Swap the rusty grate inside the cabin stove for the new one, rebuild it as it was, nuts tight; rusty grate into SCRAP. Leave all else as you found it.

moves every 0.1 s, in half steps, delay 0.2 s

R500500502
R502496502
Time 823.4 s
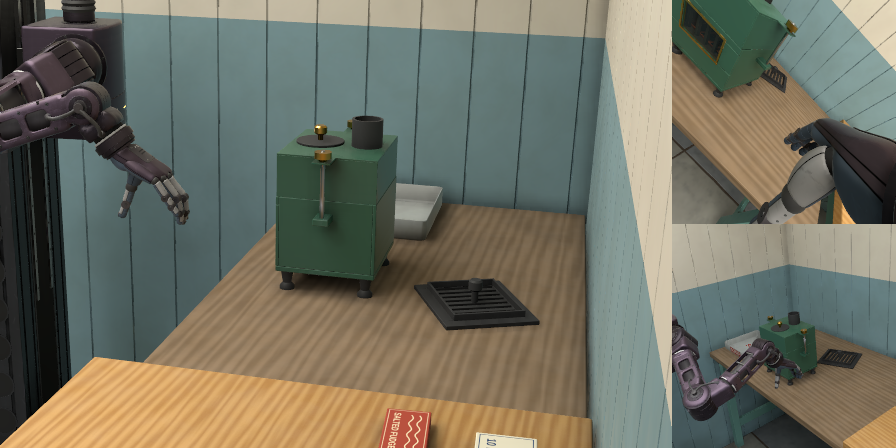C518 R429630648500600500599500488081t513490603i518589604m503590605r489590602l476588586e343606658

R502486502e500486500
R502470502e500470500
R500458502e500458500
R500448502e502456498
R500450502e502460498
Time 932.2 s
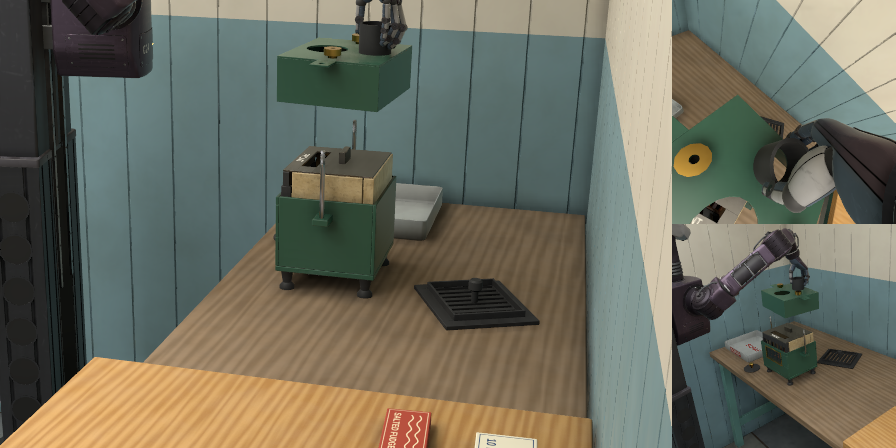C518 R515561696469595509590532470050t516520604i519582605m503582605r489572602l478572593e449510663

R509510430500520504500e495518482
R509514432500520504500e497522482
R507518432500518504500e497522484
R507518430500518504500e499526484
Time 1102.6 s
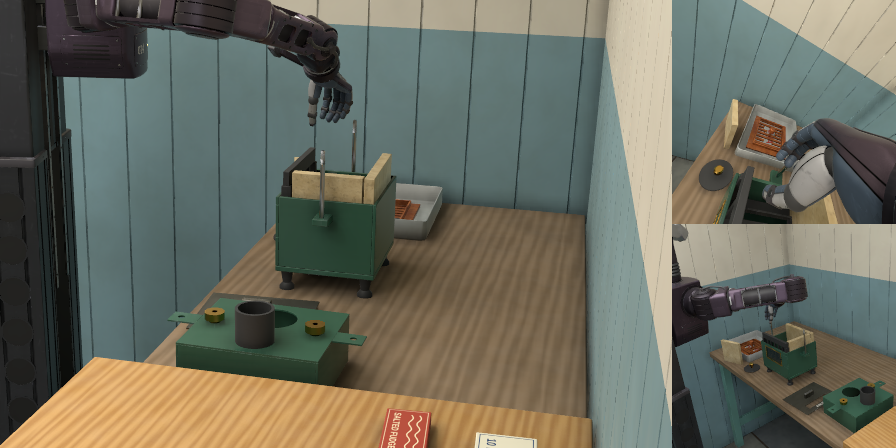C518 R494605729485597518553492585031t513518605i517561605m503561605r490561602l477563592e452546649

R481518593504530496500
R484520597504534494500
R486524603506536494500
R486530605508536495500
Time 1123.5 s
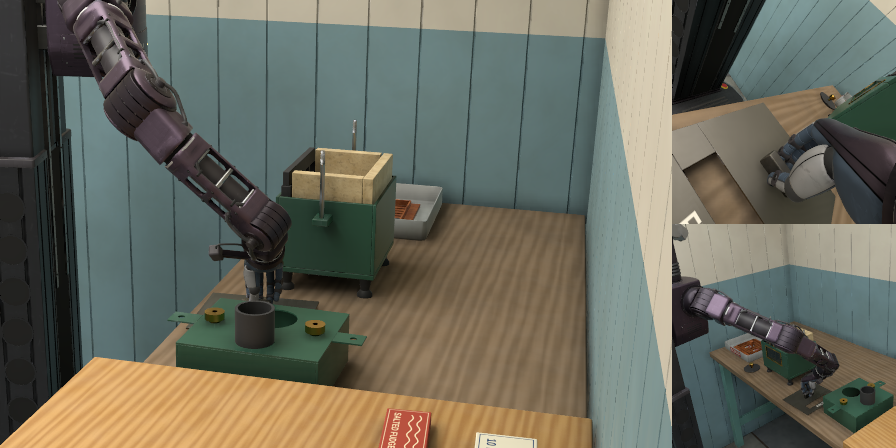C518 R469671655500600504489496599006t515531604i519550606m505547605r489543602l477544592e426584639

R500486502t502532482i499479490m500489495r501494497
R500466500t502531483i498479490m501490495
R500434500t501533481i496479490
R502404502t502536478i497478489m501490494e475436464
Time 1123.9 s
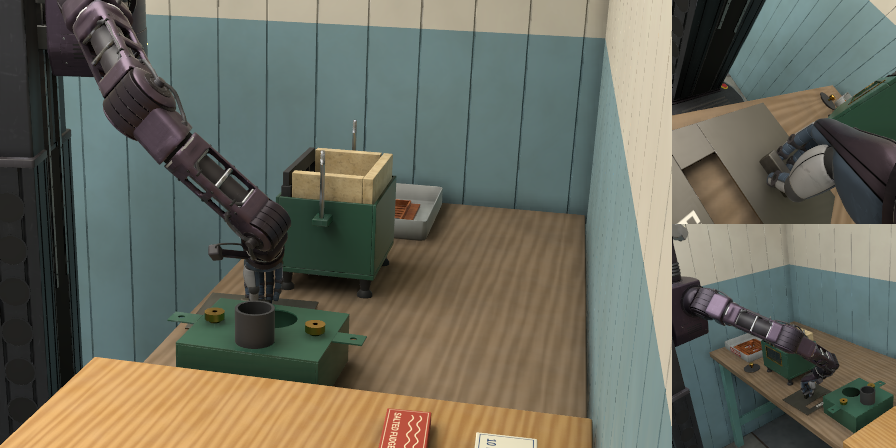C518 R469670655500600504489496599006t516530604i521550606m503546605r489543602l477544592e426584639

R502380504t502538476i500476488m501490494e471428462
R504374502500502500500r500498499e466434467
R508378501500506500500t500537476r500499500e468444475
R514380499500508500500e473450482
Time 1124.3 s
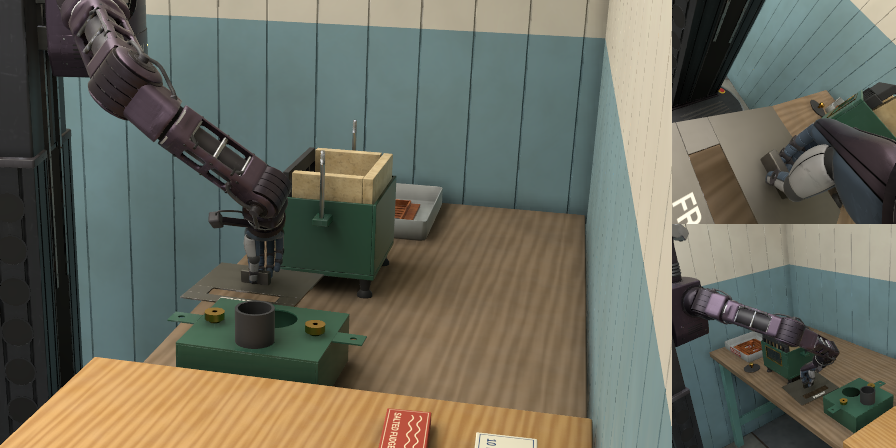C518 R469654655501600504489496599005t517530604i517550605m504545604r490540601l477544592e421573632

R522380500500512498500
R530382498500516498500
R538388499500520500500
R546396498500524500500t499536477r501499499
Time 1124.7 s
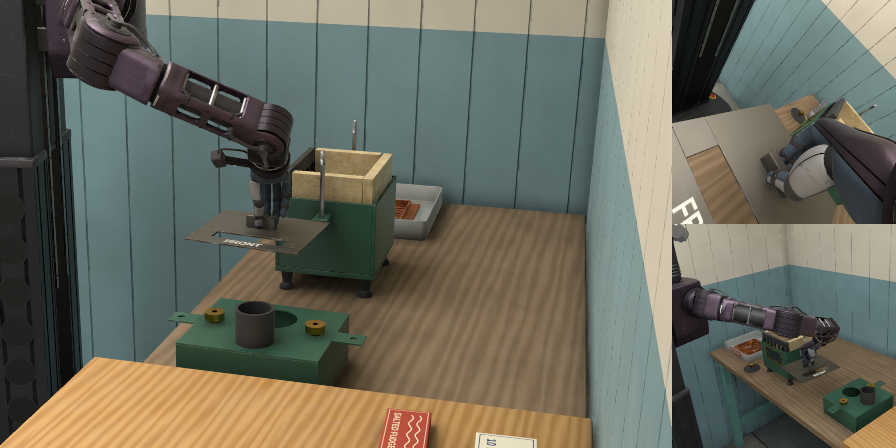C518 R472631654501600504495496600005t517531604i517550606m504546604r489541602l477544592e415562628

R552404496500526498500
R559414495500528496500
R559428495500528498500t499536477r500496498
R559436495500530498500
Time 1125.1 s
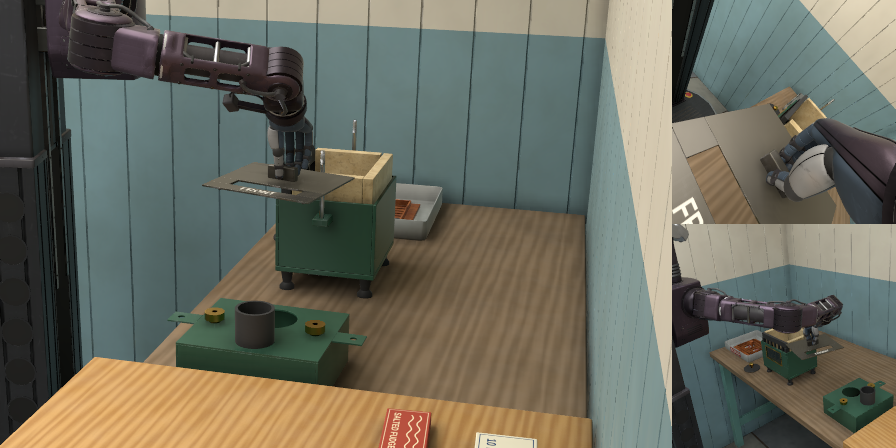C518 R482610653502600503511496599005t516531604i517550606m504546604r490542602l477544592e416558628

R556438496500530498500
R556440496498530496500
R556438496498530496500
R556438496500530498500t498536477r501497499e535482515
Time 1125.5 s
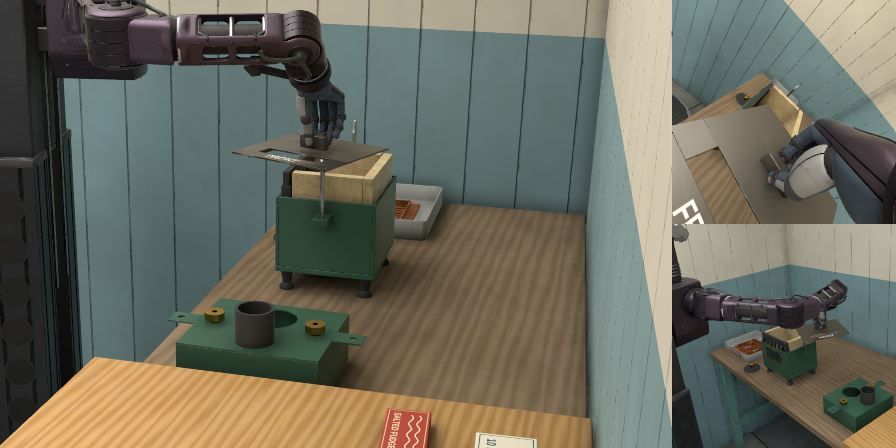C518 R494597651504600503530496595005t516531604i517550606m504546605r489541601l477544592e422557629

R554440498500530498500e535480515
R552442500498530496500e533480515
R543452509498530496500e523486512
R535462521498530496500e512488507
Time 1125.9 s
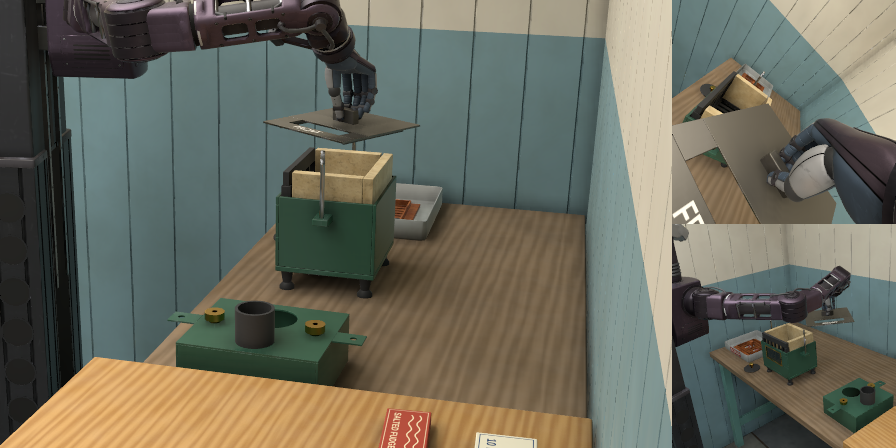C518 R506586650506600502550495587005t515531604i517550606m504546605r489542602l477544592e429553632

R521480536498530498500e500492500
R506494549498530498500e486494495
R495506562500530498500e483498491
R489512569500528496500t497536477
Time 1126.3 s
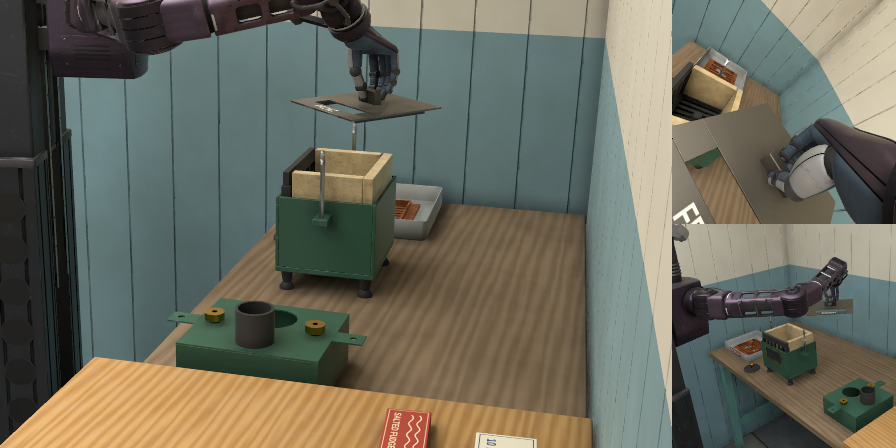C518 R514580653508600500567495574005t515531604i517550606m504546605r490542602l477544592e432551634

R486516573500528496500
R486518573500530496500
R486518573500530498500
R486518575500530498500
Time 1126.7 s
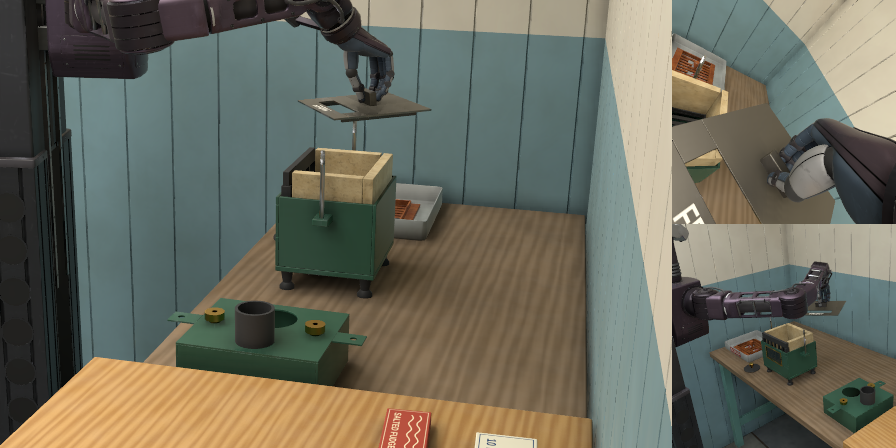C518 R513583664509600498579494561005t515531604i517550606m504546605r490542602l477544592e429551632

R486518575500530498500
R486518573502530498500
R486516573502530498500
R486518573500530498500e540504523
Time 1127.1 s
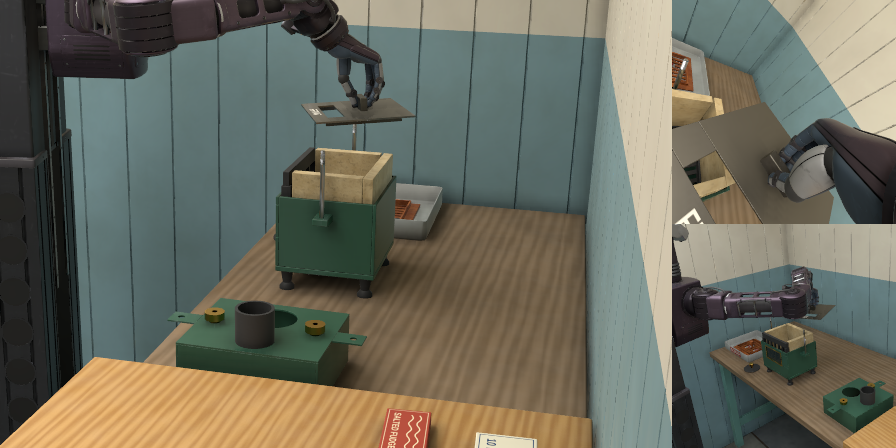C518 R511588680511599495591492541005t514531604i517550605m504547605r489543602l477544592e431553633

R486518573500530498500e550504532
R486518573500530498500e553506538
R489530567500528498500e553502540
R489552561500524498500e551494542
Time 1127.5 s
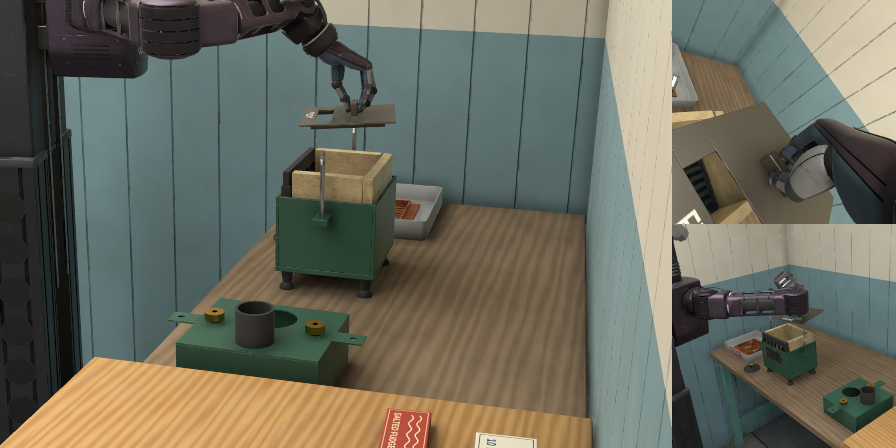C518 R509593695511599494597491522006t514531604i517550605m504547605r489543603l477544592e440554639

R491564543500518498500t498536478r501494497e539494535
R492554523e524502526
R495534508e509504511
R496514502
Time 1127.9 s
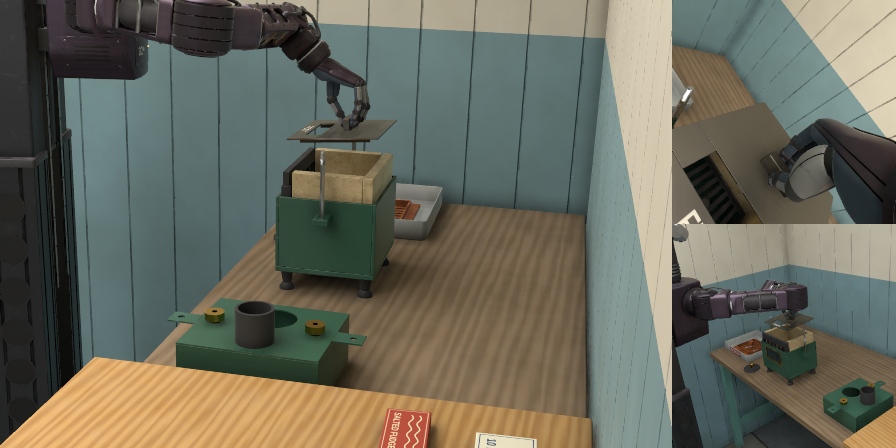C518 R507604706511599492599489505006t514531604i517550605m504547605r489543603l477544592e450554647

hold
hold
hold
hold
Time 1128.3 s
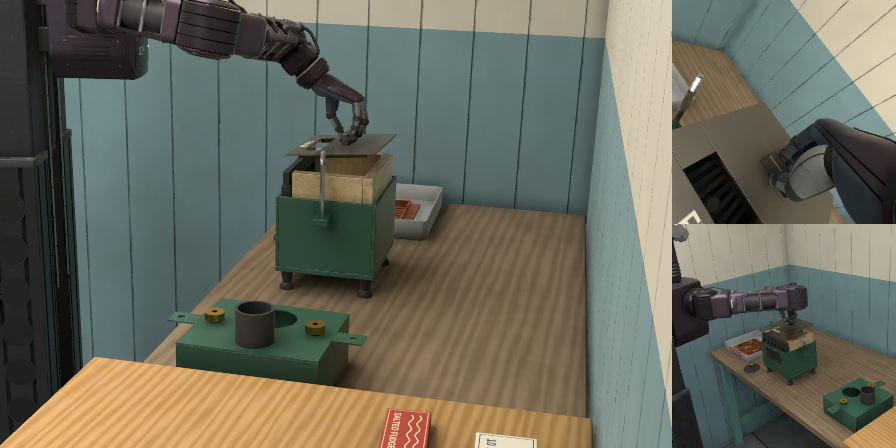C518 R507609707511599492599489504006t514530604i517550605m504547605r489543602l477544592e451555648

hold
R496494502
hold
hold
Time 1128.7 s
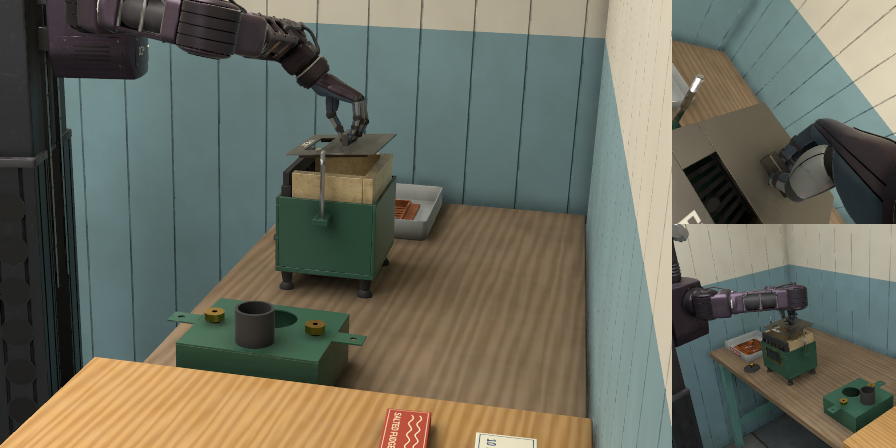C518 R507609707511599492599489504006t514530604i517550605m504547605r489543602l477544592e451555648

hold
R494506504496500502500
R494518506496500504500t497536478i499476488
R496524506
R498516506
R499506508
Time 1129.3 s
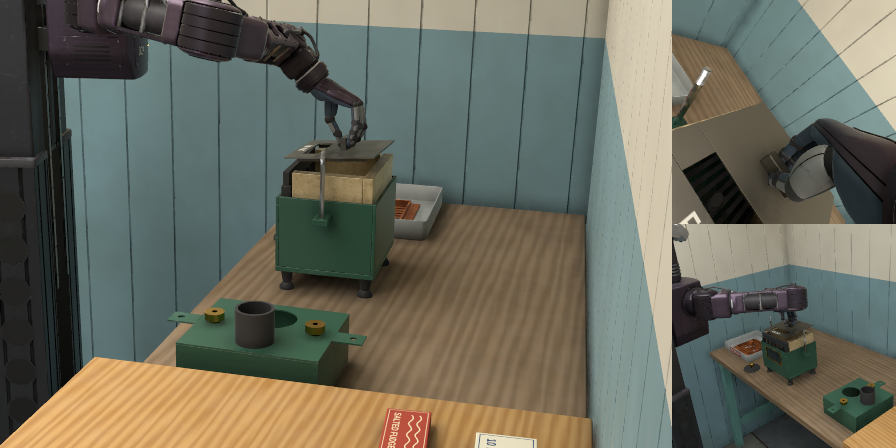C518 R506612707509599490600491504006t514530604i518550605m504547605r489543602l477544592e452556649

R499498512i498478489r502492496
R499494514
R499494512r502491495
R498496506502500500500
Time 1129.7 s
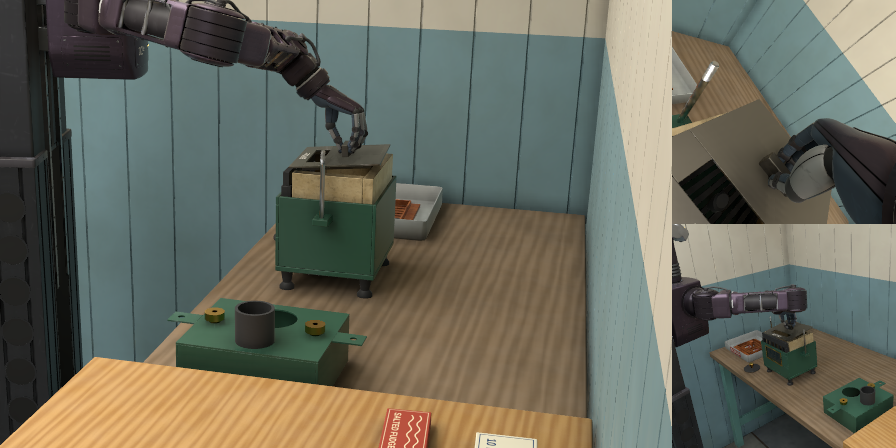C518 R507615709509599490600491504006t513530604i518549605m504547605r489544603l477544592e453558650

R496498502506500498500
R494498500506500498500
R494498500506500498500
R492496499
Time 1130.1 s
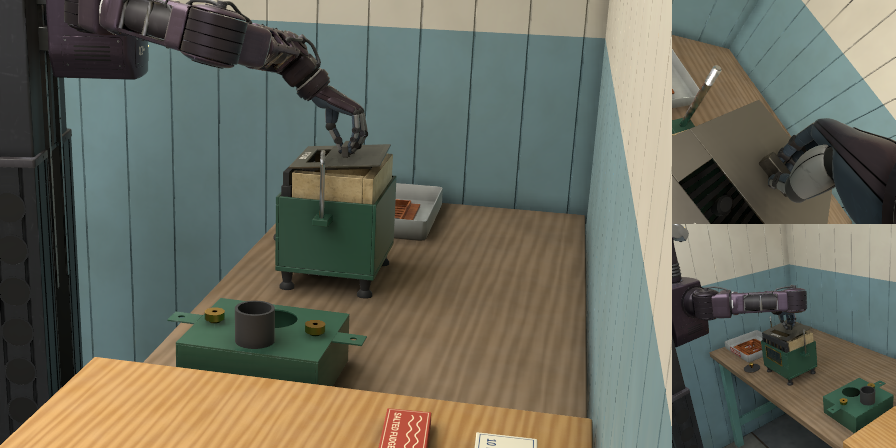C518 R507615709510599493599490504006t513530604i518549605m504547605r490544602l477544592e453559650

R488496501502500498500
R484496503
R482496503
R484496503500500502500
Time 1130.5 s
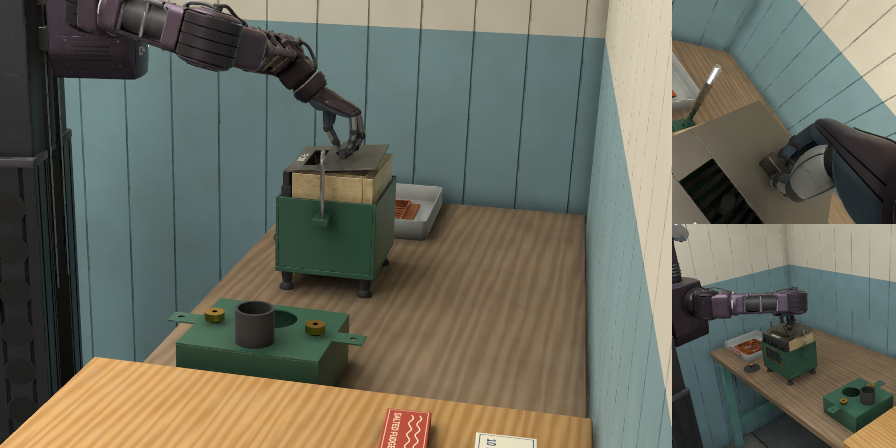C518 R505616709511599495599489503006t512530604i518549605m504547605r490544602l477544592e451560649

R488496501
R494498502502500504500
R496500502502500506500
R498500502501498508500t500537477r501493496
